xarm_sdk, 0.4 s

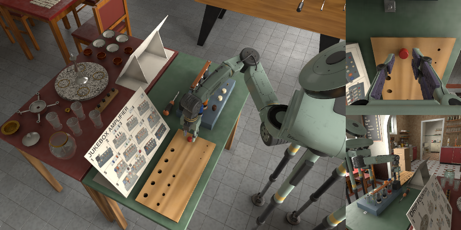R 592 89 48, 0 0 -100, -100 -1 0, 39. Base. Camera 303 780 1189, 29 -53 -79, -89 -46 -2
arm.set_servo_cartesian([591.7, 88.5, 47.9, -179.9, 0.0, -89.6])
arm.set_gripper_position(275)
base.move(0.0, 0.0, 0.0)

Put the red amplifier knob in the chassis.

arm.set_servo_cartesian([591.6, 88.5, 26.8, -179.9, 0.0, -89.6])
base.move(0.1, 0.0, 0.0)
